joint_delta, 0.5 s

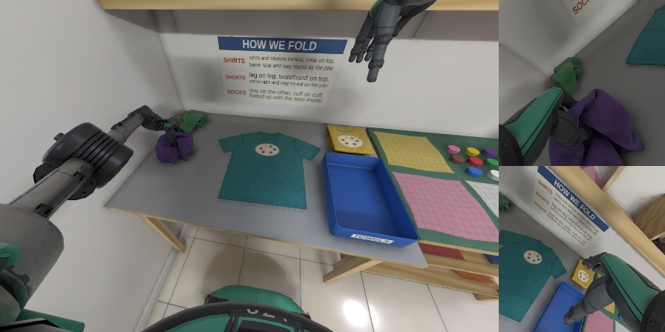R joints 106 45 -69 98 -107 95 -131, 537 -161 436, 0 0 -100, 100 0 0, 96, tips 15 -12 123, 21 106 124, 4 106 125, -13 107 122, -28 104 102. L joints 73 27 -48 9 76 -43 -33, 681 450 49, -1 -1 -100, -100 3 1, 14, tips 13 -20 125, 22 -48 125, 7 -50 127, -13 -49 122, -28 -50 109. Torso joints 282. Base. Head 9 43. Camera 119 12 554, 66 11 -74, 15 -99 -1

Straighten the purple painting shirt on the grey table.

L501499500497500501500548t502514500i499464500m496463498r500466500l499467501 B500500500 E499500
